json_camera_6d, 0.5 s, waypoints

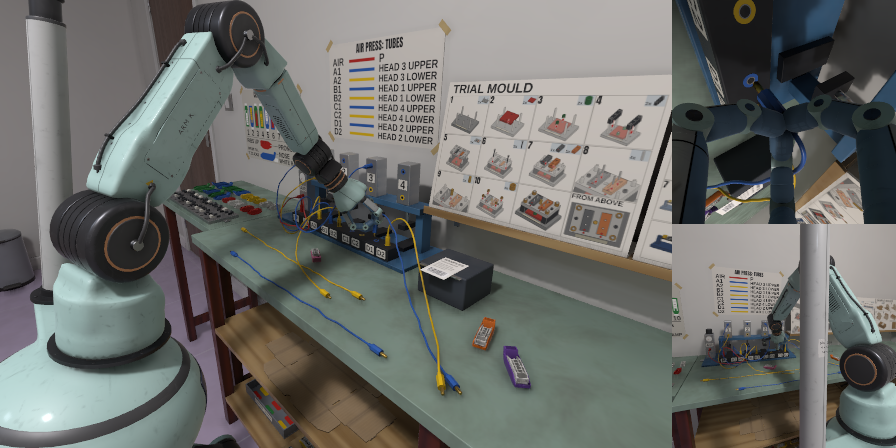R 109 -2 1014, 67 65 36, 73 -68 -13, 1, tips 0 -7 130, 9 3 132, -9 3 132. Base. Camera 438, -2 -94 -34
{"arm": {"position": [0.109, -0.002, 1.014], "rotation": [-0.157, -0.343, 0.926, 0.727, -0.675, -0.126], "gripper": 0.001, "thumb": [0.000, -0.007, 0.130], "index": [0.009, 0.003, 0.132], "middle": [-0.009, 0.003, 0.132]}, "base": [0.000, 0.000, 0.000]}

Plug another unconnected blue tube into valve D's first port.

{"arm": {"position": [0.110, -0.002, 1.014], "rotation": [-0.157, -0.342, 0.926, 0.726, -0.675, -0.127], "gripper": 0.000, "thumb": [0.000, -0.001, 0.126], "index": [-0.004, -0.003, 0.122], "middle": [0.004, -0.003, 0.123]}, "base": [0.000, 0.000, 0.000]}
